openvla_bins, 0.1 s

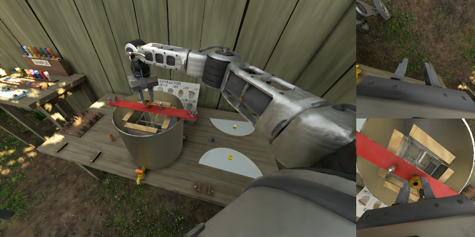R -142 -83 552, 0 72 69, -86 35 -37, 30. L -553 298 370, 0 72 69, -99 -9 10, 40. Base. Head -28 44. Camera 671, 0 -72 -69

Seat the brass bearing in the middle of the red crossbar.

128 129 130 128 128 128 1 128 128 128 128 128 128 94 128 128 128 128 128
